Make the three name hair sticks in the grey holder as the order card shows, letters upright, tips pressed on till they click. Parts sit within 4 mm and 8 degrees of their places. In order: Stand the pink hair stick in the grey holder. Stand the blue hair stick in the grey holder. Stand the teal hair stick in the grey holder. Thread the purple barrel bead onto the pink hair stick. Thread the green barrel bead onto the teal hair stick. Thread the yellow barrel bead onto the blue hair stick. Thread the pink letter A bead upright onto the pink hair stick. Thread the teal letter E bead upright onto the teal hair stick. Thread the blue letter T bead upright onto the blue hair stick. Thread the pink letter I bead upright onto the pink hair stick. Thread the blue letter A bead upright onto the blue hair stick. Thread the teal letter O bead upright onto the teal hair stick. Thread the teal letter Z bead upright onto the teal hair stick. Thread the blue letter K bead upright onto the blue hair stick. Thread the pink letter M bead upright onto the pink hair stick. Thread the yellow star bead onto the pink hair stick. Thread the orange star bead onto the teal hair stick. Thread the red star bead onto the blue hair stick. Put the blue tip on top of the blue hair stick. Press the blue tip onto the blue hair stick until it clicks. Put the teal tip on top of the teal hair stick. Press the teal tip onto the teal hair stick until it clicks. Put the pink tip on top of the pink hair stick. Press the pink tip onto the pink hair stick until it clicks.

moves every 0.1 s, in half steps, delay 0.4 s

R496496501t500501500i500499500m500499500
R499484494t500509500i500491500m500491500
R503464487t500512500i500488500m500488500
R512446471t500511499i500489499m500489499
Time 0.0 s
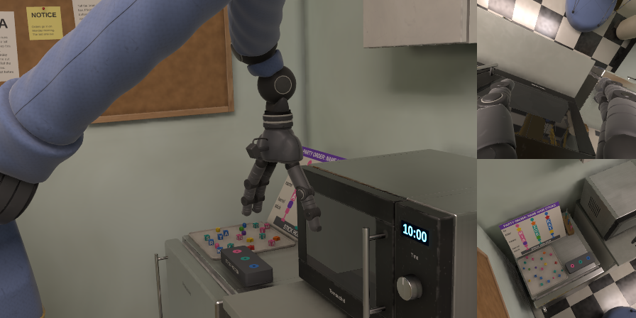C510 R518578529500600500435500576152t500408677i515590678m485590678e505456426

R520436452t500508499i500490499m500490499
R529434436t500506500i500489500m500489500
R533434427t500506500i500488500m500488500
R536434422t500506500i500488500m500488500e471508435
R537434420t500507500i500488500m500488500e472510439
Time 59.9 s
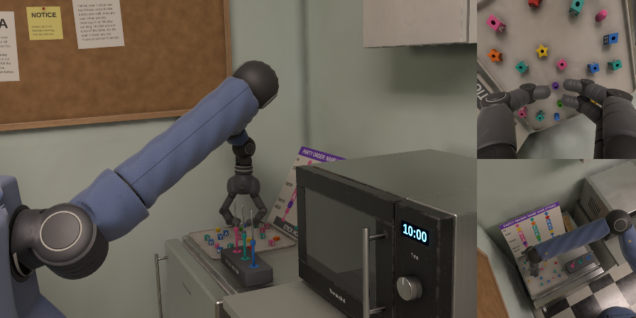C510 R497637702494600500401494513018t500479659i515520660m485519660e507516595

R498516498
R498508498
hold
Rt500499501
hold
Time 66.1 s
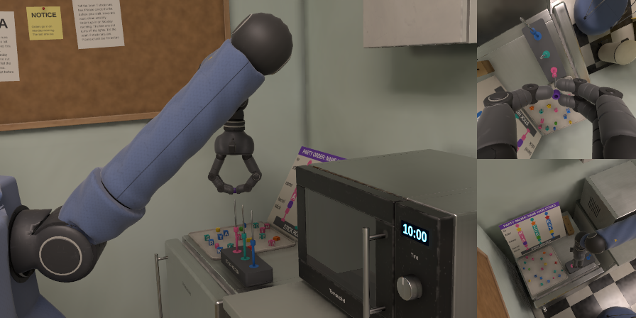C510 R492594637494600500401494513005t500483658i515508659m485514661e509493527

hold
R497500497
hold
hold
R498514498
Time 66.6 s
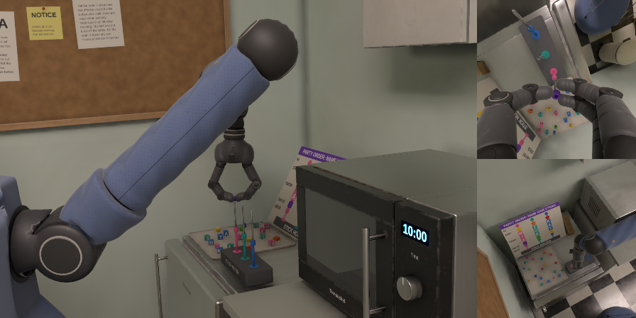C510 R492599637494600500401494513005t500483658i515508659m485514661e512496528

R498532498
R500548498
R498556498
R498554498
R497548497
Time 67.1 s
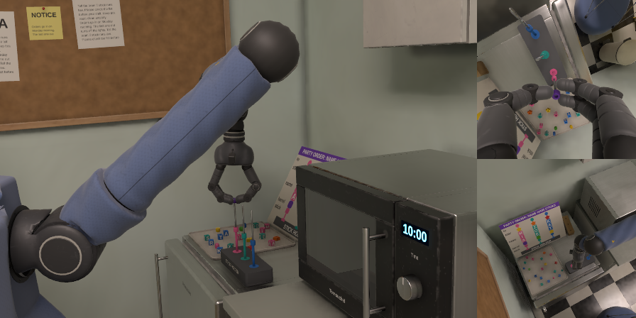C510 R491601636494600500401494513005t500483658i515508659m485514661e513497528

R497536497
R497524497m500497499
R498510498t500501500m500499500
R498502498t500499500i500501500m500501500
Rt500497500i500503500m500502500
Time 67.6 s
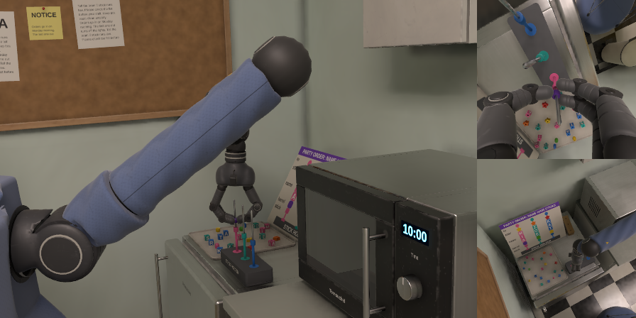C510 R492616636494600499401494513005t500483658i515508659m485514661e519504531

Rt500496500i500504500m500504500
Rt500495500i500505500m500505500
Rt500498500i500508500m500504499
hold
hold
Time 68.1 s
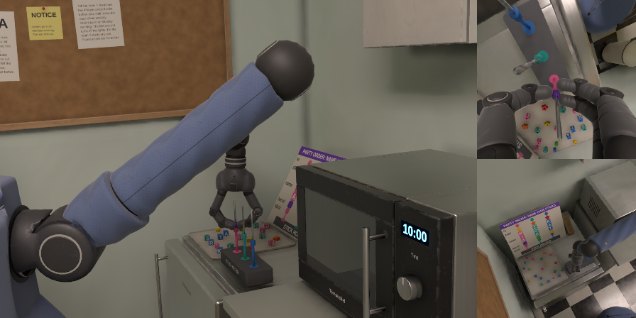C510 R492619636494600500401495513009t500481658i515510659m485515661e520506532

Ri500502501
hold
hold
R498472498i500501500
R498444498
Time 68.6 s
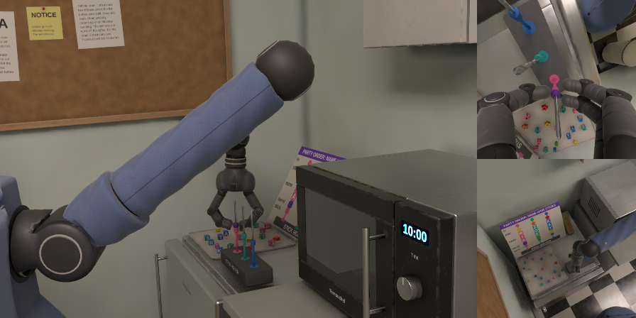C510 R492619636494600500401495513018t500479658i515519660m485520660e520506532

R498420498
R498412502
R499422525
R501444551
R501482580
R503514598
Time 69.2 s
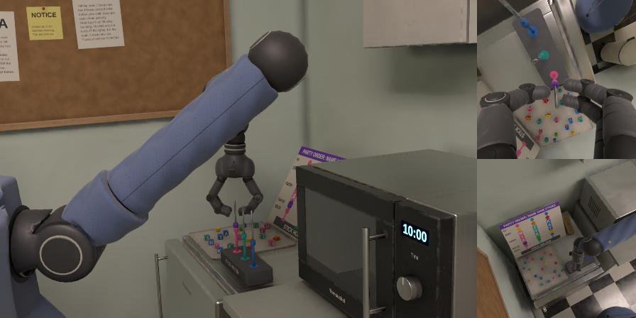C510 R492606636494600500401495513018t500479658i515520660m485520660e517501529

R505530605502500500500
R505534603
R504534602
R504536602
R504540602
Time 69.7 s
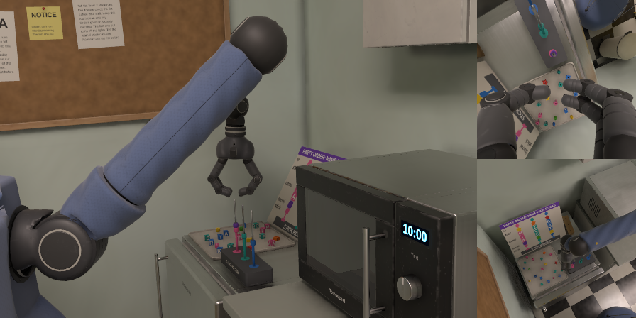C510 R492599653494600499401494513018t500479658i515520660m485520660e508493544

R505542603506500499500
R504544602
R503544598
R505548593
R503554587
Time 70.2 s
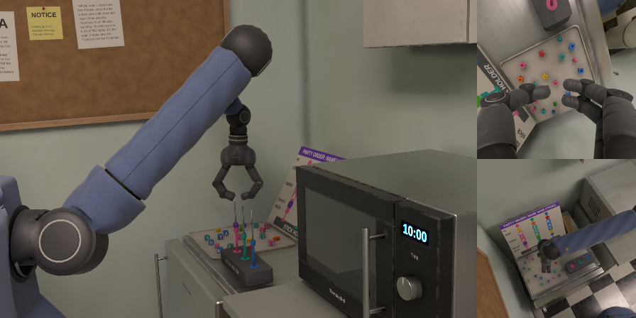C510 R494610684494600499401494513018t500479658i515520660m485520660e502496572

R504556571e500560572
R504554552e514562554
R502548528
R501540512504500499500
R498528502
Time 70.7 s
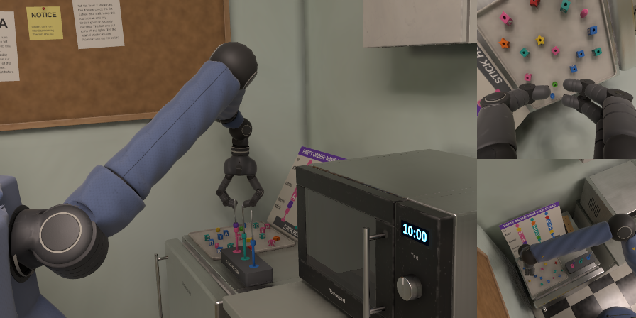C510 R495624710494600500401494512018t500479658i515520660m485520660e495504598

R498516498
R498506498
hold
R499498496
hold
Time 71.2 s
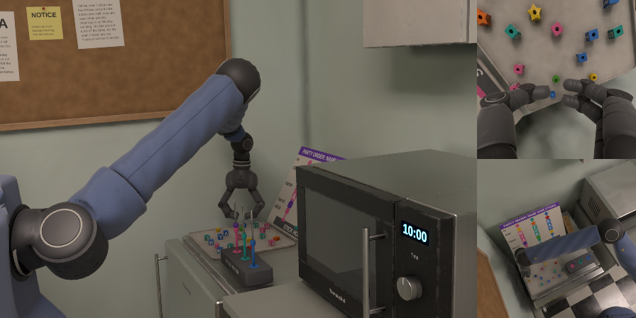C510 R495636716494600501401494512018t500479658i515520660m485520660e496514607

hold
hold
R496508499
R496522499
R498530500
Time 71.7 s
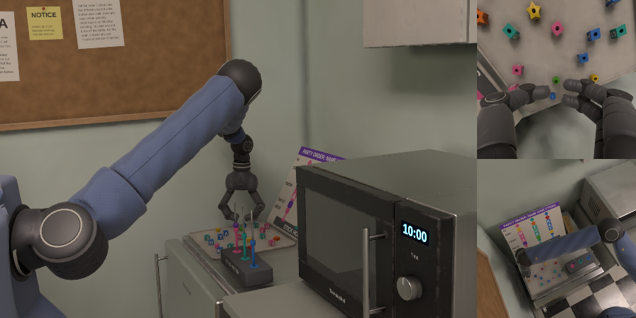C510 R495637716495600502401494512018t500479658i515520660m485520660e497514607

R500530498
R499524496
R497518497
R498508498
Rt500500501
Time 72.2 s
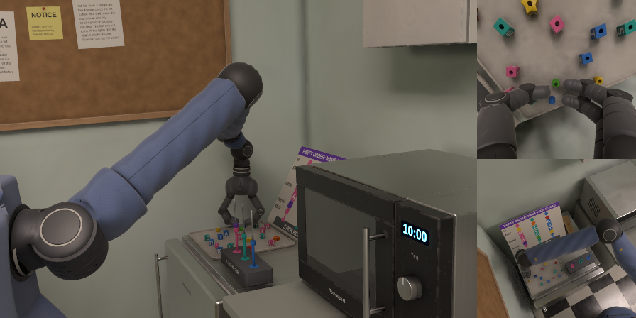C510 R495642717495600501401494512018t500479658i515520660m485520660e498516608

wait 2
R498496498
R498494498t500503501i500496500m500496500
R498494498t500504501i500495500m500495500
Rt500504500i500495500m500495500
Rt500504500i500495500m500495500
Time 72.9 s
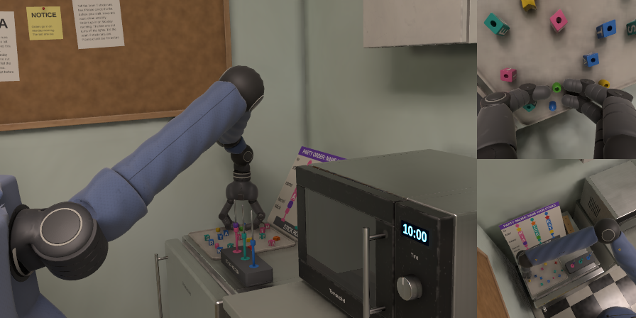C510 R495645717495600502401495512018t500479658i515520660m485520660e499519609

Rt500499500i500499500m500495500
Ri500501500m500495500
Rm500495500
Rt500501500i500499500m500500499
Rt500503499i500496499m500500499
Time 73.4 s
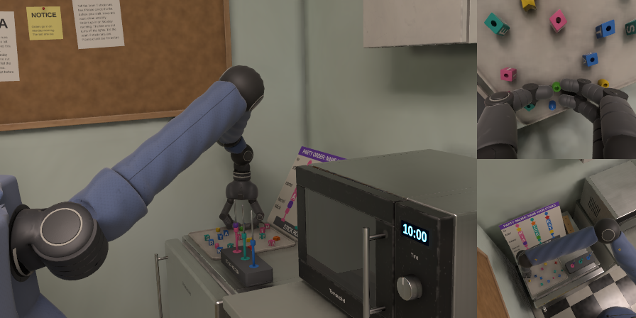C510 R495645717495600502401494512009t500483659i515515660m485514660e499518609

Rm500500499
Rt500503499
R498492498m500499500
R498490498
R498486498m500499500
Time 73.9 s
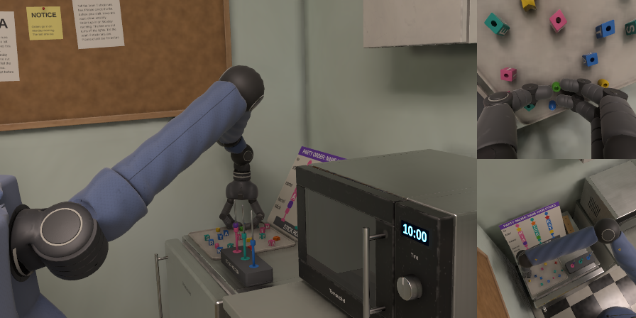C510 R495645717495600502401494512006t500483659i515514660m485510659e499518609

R499484496
R500478498
R498476498
R498476498
R498480498
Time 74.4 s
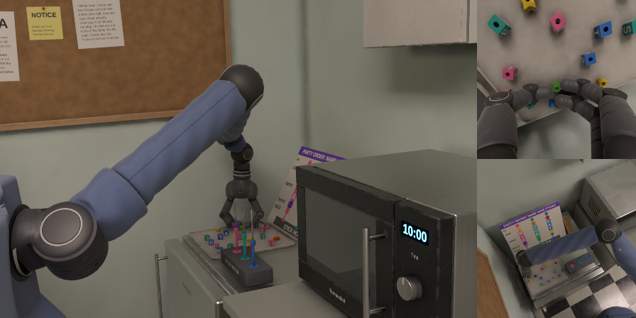C510 R495643717495600502401494512005t500484659i515514660m485509659e498518608

R500486498
hold
hold
hold
R496472491
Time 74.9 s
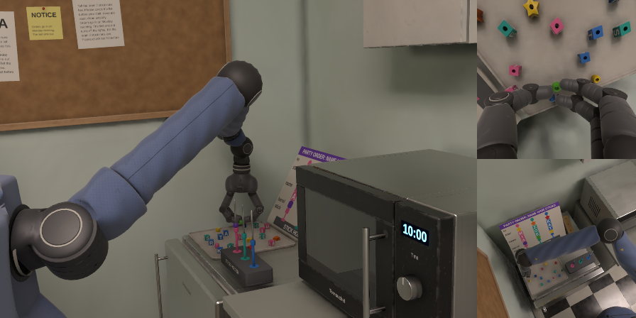C510 R495639717495600502401494512005t500484659i515514660m485509659e497515607

R497444478
R499426457
R498424435
R500426416
R501430403
R500434398
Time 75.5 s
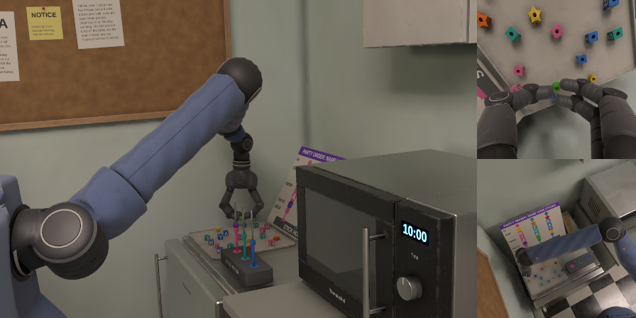C510 R495633715495600502401494512005t500484659i515514660m485509659e497512604

R501438393
R500442391
R500444389
R500446391e526496406
R500448391
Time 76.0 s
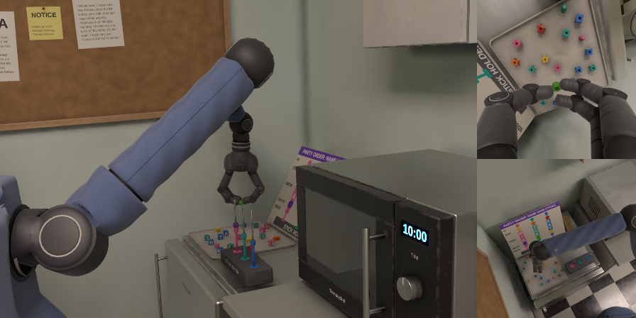C510 R496615692495600503401494512005t500484659i515514660m485509659e505502580

R501452393
R499452394
R499456396
R500460400e501498414
R501464405e475472415
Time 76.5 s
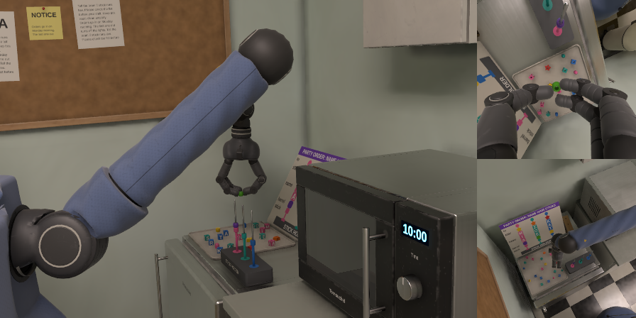C510 R497600663495600503401494512005t500484659i515514660m485509659e513499551

R500468410e450448415
R497480425e454456430
R497502449e482488457
R500516473
R502516489
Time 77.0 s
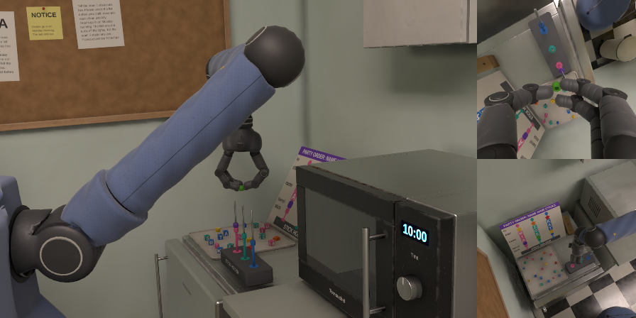C510 R498590636495600503401494512005t500484659i515514660m485509659e513498524

R499510496
hold
R495498497
hold
hold
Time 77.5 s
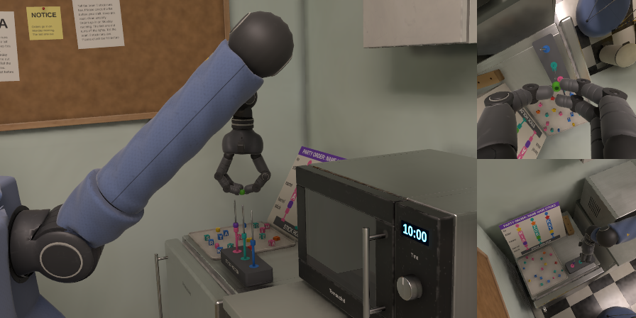C510 R498591625494600502401494512005t500484659i515514660m485509659e508494512

hold
R500508498
R500516498
R498520498
R498520498
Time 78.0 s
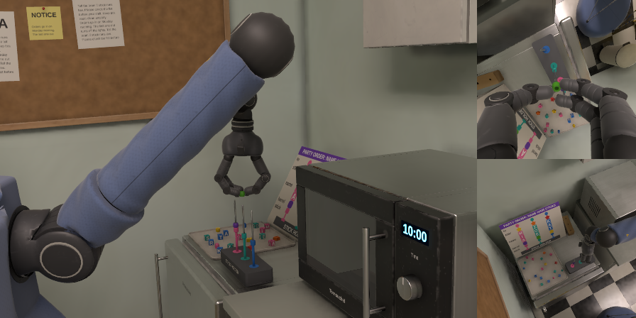C510 R498592625495600502401494513005t500484659i515514660m485509659e509494512

R498518498
R498514498
R497508497
hold
R498496498
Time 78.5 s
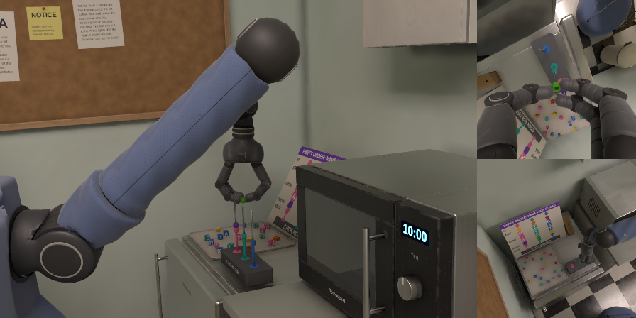C510 R498597625495600502401494513005t500484659i515514660m485509659e511496513

hold
R498500498
R498514498
R498530498
R498546498
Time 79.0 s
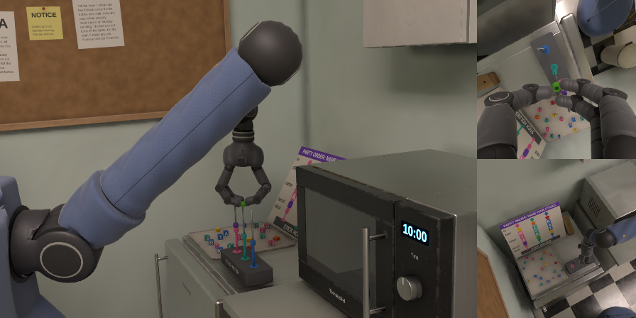C510 R498599625495600502401494512005t500484659i515514660m485509659e512498514

R497556497
R497556497
R498548498
R498536498
R497524497
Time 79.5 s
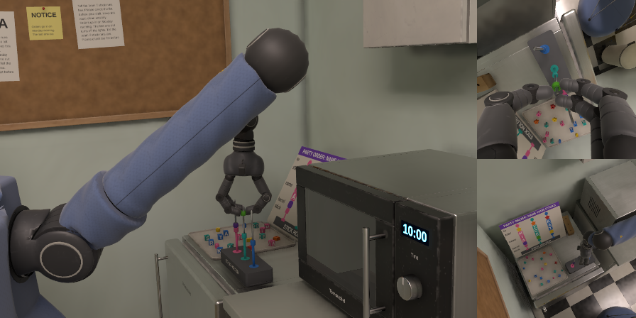C510 R498605625495600501401494513005t500484659i515514660m485509659e515501515

R497510497t500501500i500499500
Rt500499500i500501500m500501500
Rt500497500i500502500m500503500
Rt500496500i500504500m500504500
Rt500495500i500505500m500505500
